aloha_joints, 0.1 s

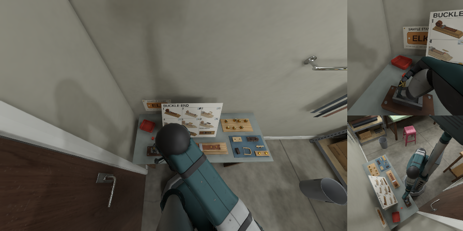R joints -95 60 130 -64 57, -16 473 95, -54 42 -73, 61 79 0, 8, tips 15 31 125, 15 63 125, 7 44 65. Torso joints 749. Base. Head 55 60. Camera -22 228 904, 29 41 -87, 82 -57 0
[-1.654, 1.039, 2.265, -1.112, 0.998, 0.08, 0.015, 0.031, 0.125, 0.015, 0.063, 0.125, 0.007, 0.044, 0.065, 0.749, 0.000, 0.000, 0.000, 0.961, 1.047]

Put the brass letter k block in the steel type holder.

[-1.663, 1.044, 2.256, -1.110, 0.999, 0.00, 0.015, 0.038, 0.123, 0.016, 0.056, 0.124, 0.007, 0.044, 0.066, 0.750, 0.000, 0.000, 0.000, 0.959, 1.047]
